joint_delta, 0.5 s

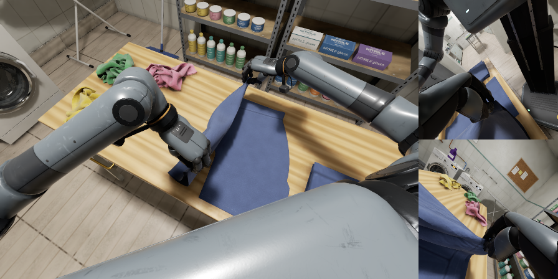R joints 12 64 -23 96 91 -30 -35, 614 -342 936, 30 17 -94, 76 56 34, 0, tips 17 44 121, 25 60 125, 6 60 125, -13 53 121. L joints 41 36 -50 129 90 -87 -46, 313 -37 1023, -1 0 -100, 70 71 -1, 0, tips 18 -44 120, 25 -59 125, 6 -59 124, -13 -53 121. Torso joints 746. Base. Head -18 60. Camera 114 -20 1483, 47 -15 -87, -31 -95 0

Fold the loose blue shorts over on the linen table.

R415506589512605489376500t503520490i499483493m500490496r500500500 L511438430523431532581500t502482492i499517493m500508497r500500500 B500500500
